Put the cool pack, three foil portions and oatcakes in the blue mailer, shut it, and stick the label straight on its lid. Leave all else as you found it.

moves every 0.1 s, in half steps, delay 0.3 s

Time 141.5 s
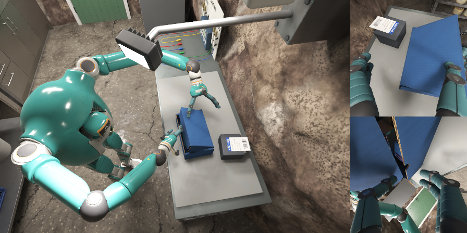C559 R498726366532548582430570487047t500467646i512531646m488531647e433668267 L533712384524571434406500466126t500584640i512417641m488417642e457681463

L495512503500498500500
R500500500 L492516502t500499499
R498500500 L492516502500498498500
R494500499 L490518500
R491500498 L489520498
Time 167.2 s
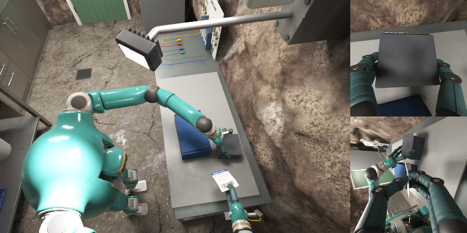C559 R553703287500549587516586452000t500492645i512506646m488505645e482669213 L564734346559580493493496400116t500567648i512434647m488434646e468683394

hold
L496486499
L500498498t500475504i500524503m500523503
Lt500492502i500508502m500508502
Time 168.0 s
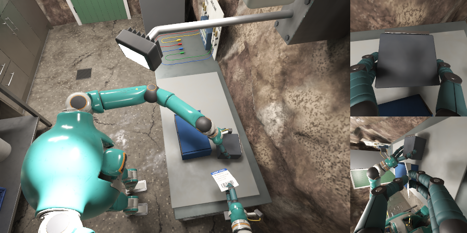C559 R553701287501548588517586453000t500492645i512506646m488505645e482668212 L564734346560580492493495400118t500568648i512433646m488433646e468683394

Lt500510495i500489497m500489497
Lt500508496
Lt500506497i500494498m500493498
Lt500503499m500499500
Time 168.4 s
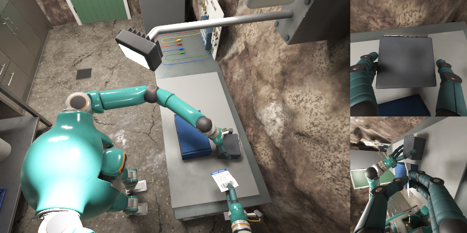C559 R553702287501548588517586453000t500492645i512506646m488505645e482669212 L564733345559580493493496400125t500571647i512429646m488429646e468683393

Lt500502499i500501500
hold
hold
hold
L502498500
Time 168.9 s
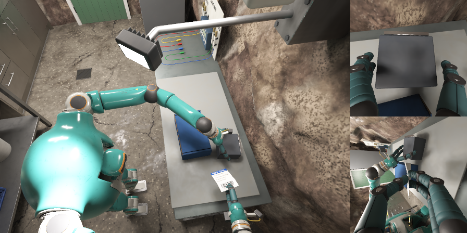C559 R553702287501548588517586453000t500492645i512506646m488505645e482669212 L564734346559580493493496400126t500580643i512421644m488421644e468683393

L505504495504500501500
Ri500492497 L506510490509500502500
L505506493507500503500
hold
L502496500m500501500
L500490498
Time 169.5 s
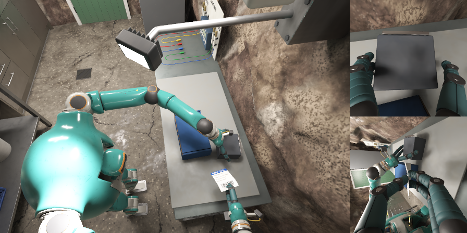C559 R553702287501548588517586453000t500492645i512506646m488505645e482668212 L564735345558581494493498400126t500580643i512422644m488421644e469683391

L494476499
L488462501
L484454502
L482450502t500495503i500503502m500503502
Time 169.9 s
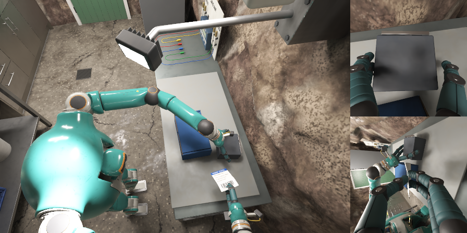C559 R553702287501548588517586453000t500492645i512505646m488505645e482668212 L565735345558582496493500400126t500580643i512422644m488421644e470683390

L477452507500504500500t500488503i500510503m500511503
L471456517500510500500t500488503i500511503
L458466532500522498500t500491501i500510502m500510502
R500498502 L443472546500534498500i500513500m500513500
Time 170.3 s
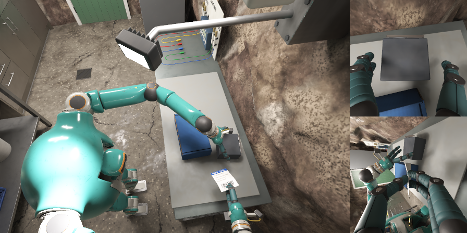C559 R553701287501548588517586453000t500492645i512505646m488505645e482668212 L562727345558581496493500400126t500580643i512422644m488421644e469678394

L431480557500542498500t500496500i500512500m500512500
R499498504 L426480562498544498500t500492500i500511500m500511500
R491504523499500504500 L426482564498546498500t500492500i500511500m500511500
R482516549499502504500 L426480564498548498500t500492500i500512500m500512500
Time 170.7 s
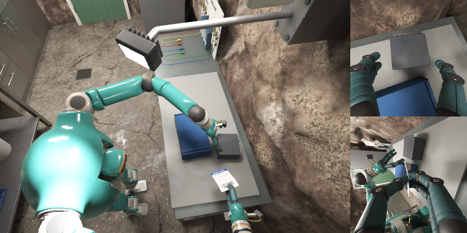C559 R553701287501548588517586453000t500492645i512505646m488505645e482668212 L554719349558581489482500402118t500567646i512433647m488432647e463675408

R471510580500504502500 L424480564498548498500t500493500i500511500m500512500
R461496599500506500500 L424480564500546498500t500492500i500511500m500512500
R455482609500506498500 L426480562500546498500t500492500i500512500m500512500
R451482610500506498500e509468521 L428482562498546498500t500491500i500512500m500512500
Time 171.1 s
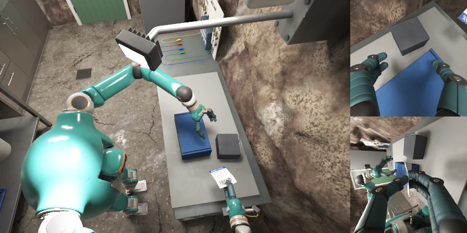C559 R551703292500548588515586452000t500492645i512505646m488505645e482669213 L536715363551580468447500415092t500559646i512449647m488449647e447674427

R448484612500506500500 L435484556498544498500t500491500i500512500m500512500
R448486612500506500500 L444486550500538498500t500490500i500512500m500512500
R447492610500506500500 L457490538500530498500t500491500i500512500m500512500
R445498611500506500500 L471492525500520500500t500490500i500513500m500512500
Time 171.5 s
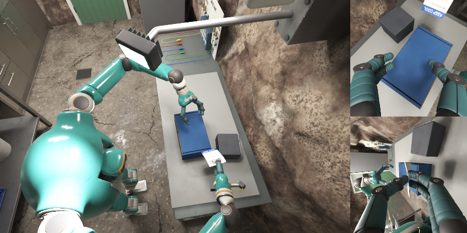C559 R542701315504548587514586451000t500492645i512505646m488505645e483665215 L520710377538579452422500437070t500550646i512462647m488463647e431672439

R445504611500506500500 L484496512500510500500t500488500i500512500m500512500
R449512608500506500500 Lt500488500i500506500m500506500
R454522597 Lt500487500i500505500m500505500
R462530578500504500500 Lt500486500
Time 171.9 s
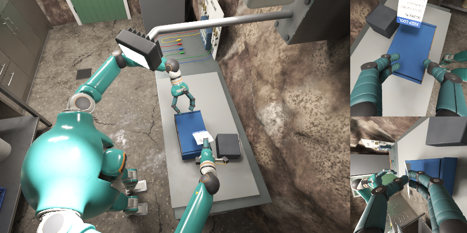C559 R530699339508549587511586451000t500492645i512505646m488505645e486658226 L510708385528578444410500456046t500539646i512476647m488476647e423671442

R479542544 Lt500496499i500504499m500504499
R494550508 Lt500487495i500511496m500511496
R502552481 Lt500496499i500502499m500502499
R506540472 L501502496t500487496i500507497m500507497
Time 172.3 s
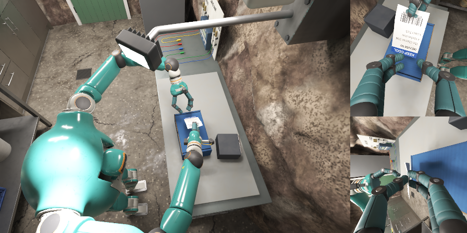C559 R520704360511549587509586450000t500492645i512505646m488505645e489652242 L509708385527578443410500457023t500524646i512483647m488483647e423671443

R506532472 L505514485t500502502i500495502m500495502
R504530474 L512532471t500502502m500495502
R505528478 L517546457
R505522485 L516552451
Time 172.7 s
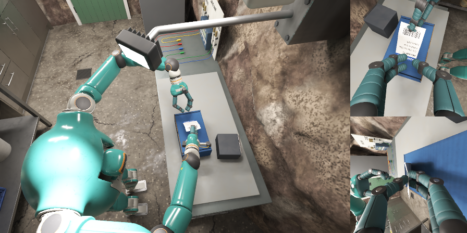C559 R520713359511549587509586450000t500492645i512505646m488505645e490658242 L509708385527578444410500457009t500516644i512489645m488490645e423671443

R502512491 L512546462
L507536478
R498500500 L502520491
hold
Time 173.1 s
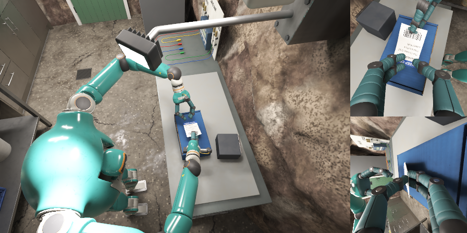C559 R521719354511549587509586450000t500492645i512505646m488505645e490664238 L512717377527578443409500458014t500517646i512485647m488485647e428676440

L500500500
hold
hold
hold
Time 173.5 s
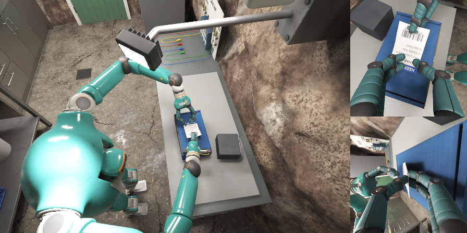C559 R521720354511549587509586450000t500492645i512505646m488505645e490664237 L513722374527578443409500457015t500517646i512485647m488485647e430679439

L500502500
R502502500 L500504500
hold
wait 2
L498508492498500500500
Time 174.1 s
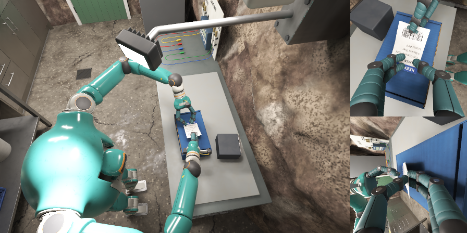C559 R521720354511549587509586450000t500492645i512505646m488505645e490665238 L513722374527578444410501457015t500517646i512485647m488485647e430679439

L497516486496500501500
L497520488
L499518496
L500512500
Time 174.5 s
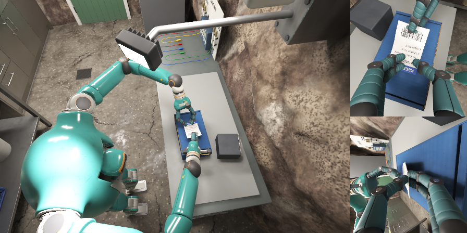C559 R521720354511549587509586450000t500492645i512505646m488505645e490665237 L513723373527577443409500457015t500517646i512485647m488485647e430679439

L500510500500500500500
R502500500
hold
Lm500498501
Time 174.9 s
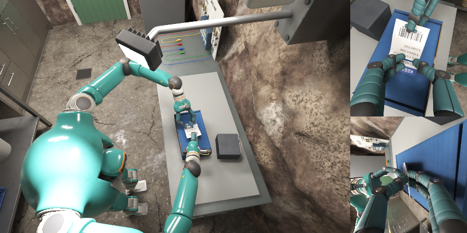C559 R521720354511549587509586450000t500492645i512505646m488505646e490665238 L513726372527577442409500457015t500517646i512485647m488485646e430681439

hold
Rt500509496i500495498m500494498
R501496504t500503498i500498499m500498499
R499494506496500499500t500499500i500501500m500501500 Lm500497502
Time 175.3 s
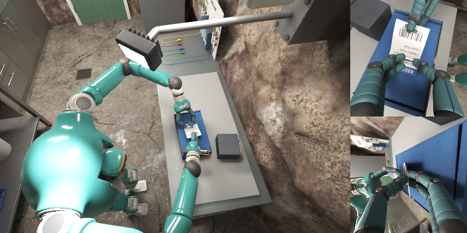C559 R521721354511549587509586450000t500492645i512505646m488505646e490665238 L513726372528577442410500457014t500517646i512485647m488486646e430681439

R498494509485500497500t500498500i500502500m500502500
R498494509476500495500t500497500i500503500m500504500
R500496502470500493500t500496500i500504500m500505500
R501498496465500492500t500493500i500509500m500511501e478398573 Lm500496502
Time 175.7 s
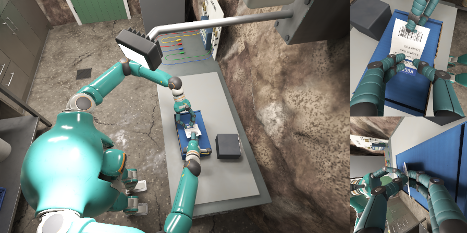C559 R521720354511551585510585448000t500491645i512506646m488505646e490663239 L513726372528577442410500457014t500517646i512485647m488486646e429681439

R502498491463500492500i500510500m500512501
R504500489463502492500i500507500m500511501
R508498480468502493500i500503500m500508501
R507494476474500496500m500506501 Lm500495502
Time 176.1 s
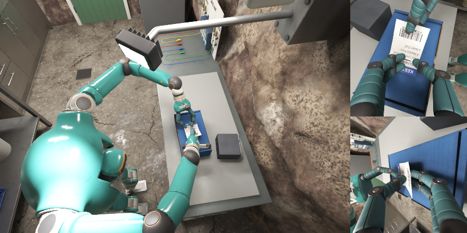C559 R521720354514566574513573433006t500487645i512511646m488510646e487645251 L513726372528577442410500457014t500517646i512485647m488486646e429681439

R508490465485500497500m500501501
R510482455t500494501i500506500m500503500 L500506498
R506468447502500502500t500486500i500516499m500510499 L501506494m500496501
R503454442507500503500t500479500i500527498m500518499 L502506489
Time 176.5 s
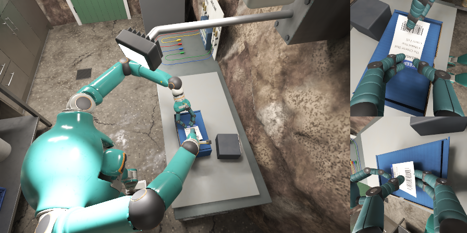C559 R522720350518581556516554417019t500483645i512518647m488521647e482632262 L513726372528577442410500457015t500517646i512485647m488485647e430681439

R500440438509500502500i500526498 L504506481m500496501
R496432439511500504500t500489500i500521498m500510500 L505506476
R497442449511498504500 L504506472
R498460464509498502500i500505499 L505506470
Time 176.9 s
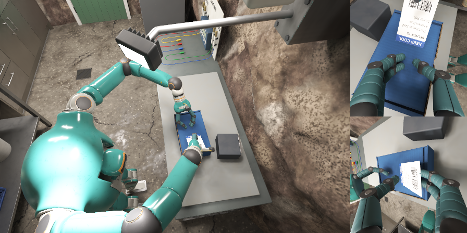C559 R523713340518580557516555418040t500472645i512530646m488528647e480627251 L513726371528577442410500457015t500517646i512485647m488484646e430682439

R500482484i500500501 L505506470
Ri500496501 L506506472
Ri500494501 L506506472
R500500500i500493501 L505506470
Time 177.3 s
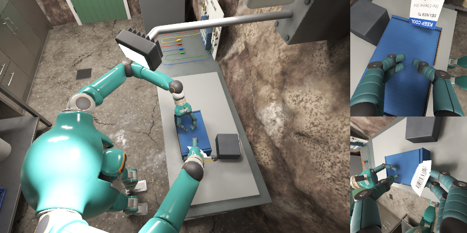C559 R522701329517576563515561422066t500461645i512550644m488537647e477625234 L514726366528577442410500457016t500517646i512485647m488483646e433682437

Ri500492501 L505506470m500498502
Ri500493501 L505506468
Ri500494501 L505506470m500499502
Ri500495501 L505508470m500499501
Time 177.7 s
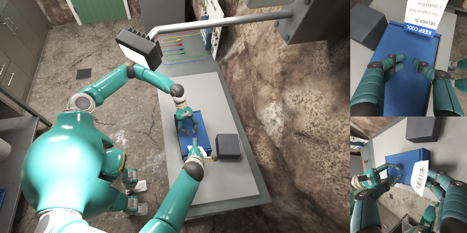C559 R522700329516576563515561423063t500461645i512544646m488538647e477625234 L515726359528577442410500457016t500517646i512485647m488483646e436683435

L506508472e516500488
L504508474
L503508479m500498501
L502508483
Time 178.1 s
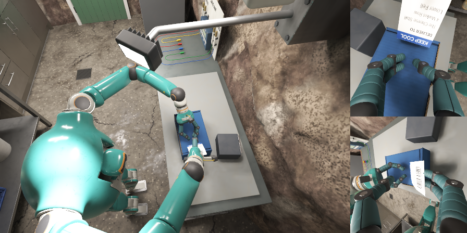C559 R522700329516576563515561423060t500461645i512538647m488538647e477625234 L517726354528577442410501457015t500517646i512485647m488484647e440684432

L502506489
Ri500501500
hold
Ri500502500
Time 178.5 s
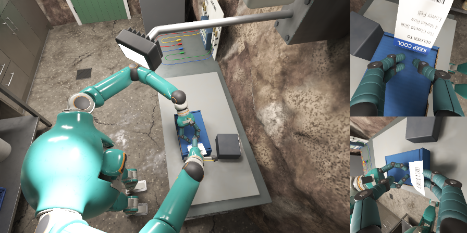C559 R522700329516576563515561423059t500461645i512536647m488538647e477625234 L517726350528577442410501457015t500517646i512485647m488485646e442683430

hold
hold
R502500500i500501499
R504500499i500501499 Lm500497502
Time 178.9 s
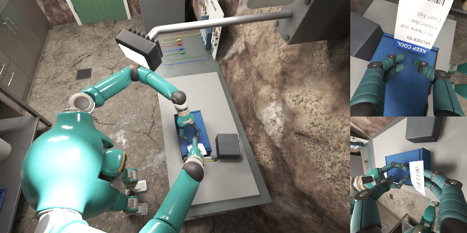C559 R522700329516576563515561423059t500461645i512537647m488538647e477625234 L518726350528577442410501457015t500517646i512485647m488485646e443683430

hold
Ri500501500
hold
hold
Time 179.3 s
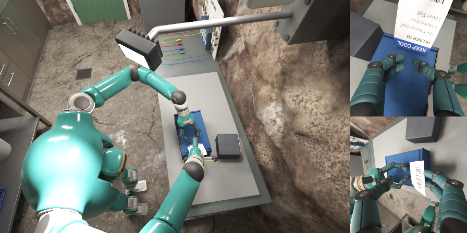C559 R523700328516576563516561423060t500461645i512538646m488538647e477625234 L517726350528577442410501457015t500517646i512485647m488485646e443683430

Lm500496501
hold
hold
L499492506
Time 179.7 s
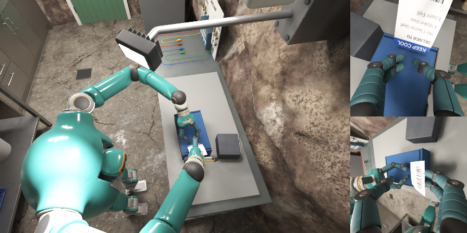C559 R523700328516576563515561423060t500461645i512539646m488538647e477625233 L517726350528577442410501457015t500517646i512485647m488485647e443683430

L496476517
L491468533m500499500
R499498504i500499501 L482472549m500502499
R495496522 L476484565m500503499
R493492541500502502500 L472490576
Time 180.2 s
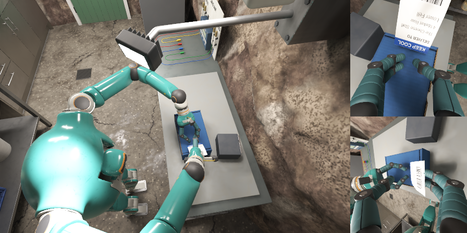C559 R523700328516576563515561423060t500461645i512539646m488538647e477625233 L517723351527577442410500457016t500517646i512485647m488482648e442682431

R492494557498502502500 L470494583
R494498565498500502500 L470494583
R495502569499500504500 L471494578
R496506571 L473494572
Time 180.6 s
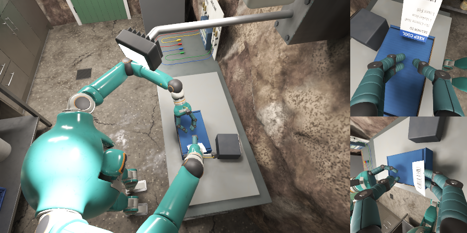C559 R522699333516576563515562423060t500461645i512538647m488538647e477624237 L513719364527577442410500457015t500517646i512485647m488484647e433679437

R496508571500502502500i500500499 L479496554
R496508571500502502500 L488498536
R496508571 L494500518
R496512564498500502500e498516564
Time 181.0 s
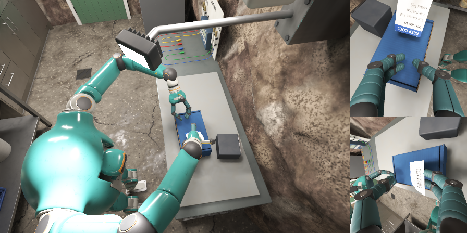C559 R521699347514577563513561422060t500461645i512538647m488538647e479625250 L506718381527577442410500457015t500517646i512485647m488484647e421675443

R498524544e502518547
R500534518e505520523
R502542498e509520504
R502530489502500500500e507512494
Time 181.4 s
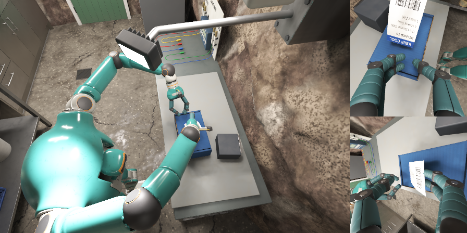C559 R519701362513577562511561422060t500461645i512538646m488538647e479628264 L504717386527577442410500457015t500517646i512485647m488484647e418674444

R502536483 L500502500
R502532483i500501500 L502502498498500500500
R503526485 L504502481
R501526487 L506510462e519502494
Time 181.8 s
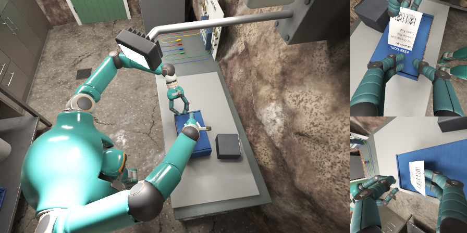C559 R519708364513577562511561422060t500461645i512538646m488538647e481632267 L504717386527577442410500457015t500517646i512485647m488484647e418674444

R503526487 L509514451
R504522489 L509516451
R501512494i500500501 L507518459
L506520472
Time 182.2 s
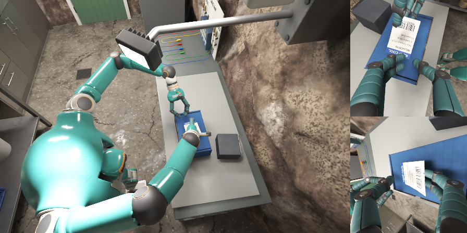C559 R520715361513577562511561422060t500461645i512538646m488538647e483635265 L505718382527576441410499457015t500517646i512485647m488484647e420675444

L503514487
R500500500
hold
hold
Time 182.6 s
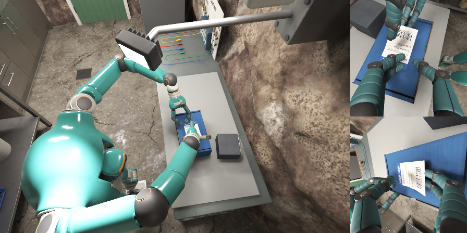C559 R520718359513577562511561422060t500461645i512539647m488538647e483636264 L507722373527576441410499457015t500517646i512485647m488484647e424678442

hold
Ri500499499
hold
hold
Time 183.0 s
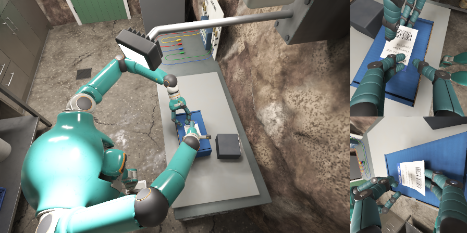C559 R520718359513577562511561422060t500461645i512538647m488538647e483636264 L507723373527576441410499457015t500517646i512485647m488484647e424678442

hold
hold
Ri500501500 L503508493
L506516490502498500500
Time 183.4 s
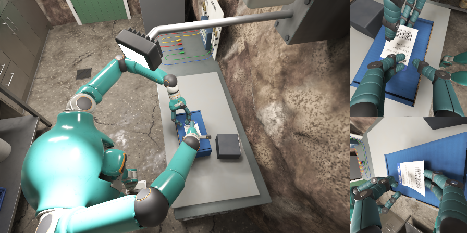C559 R520718359513577562511561422060t500461645i512537646m488538647e483636264 L507723373527576441410499457015t500517646i512485647m488484647e424678442

L505518493
L501516496
R498500500
L498506500
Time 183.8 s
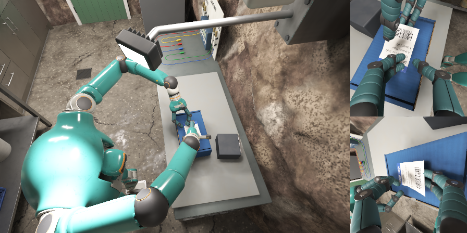C559 R520718359513577562511561422060t500461645i512538646m488538647e483636264 L507724372527577442410500457015t500517646i512485647m488484647e425679441

R500502500494500499500
R500504502487500499500i500501501
R499504506479500497500
R499506506472500494500
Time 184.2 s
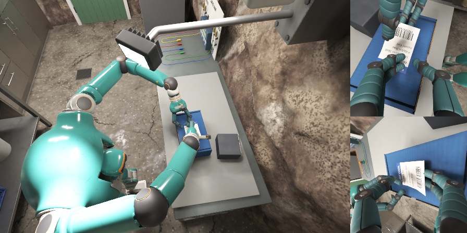C559 R520718359513577562511561422060t500461645i512538646m488538647e483636264 L508726371528577442410500457015t500517646i512485647m488485646e425680441

R501506506468500493500
R501506504468500493500i500499500 Lm500499501
R500506502470502495500
R500506500472500494500
